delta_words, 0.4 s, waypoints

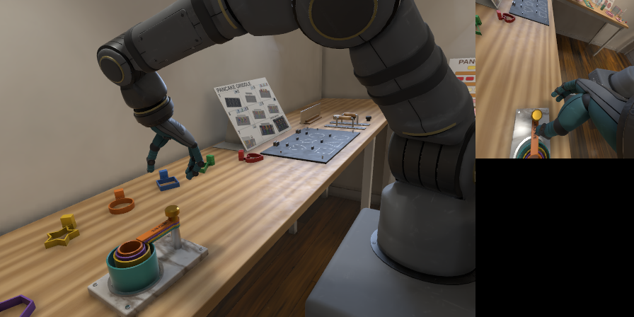R -143 200 539, -38 92 13, 89 32 31, 60, tips 13 3 104, 20 76 105, 5 76 106. Base. Camera 1254, -2 33 94, 100 7 0

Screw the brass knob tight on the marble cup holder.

R right 7 up 23 near 3 tipaway 3 ccw 2 tipleft 10 open 1t500500500i500500500m500500500 B500500500
